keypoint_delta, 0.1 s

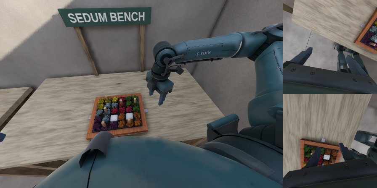R 68 342 286, 0 100 0, 54 0 -84, 60. L -435 261 61, 0 100 0, 94 0 34, 110. Base. Head -20 48. Camera 1356, 0 74 67, 100 0 0

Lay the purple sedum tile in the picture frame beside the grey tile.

done
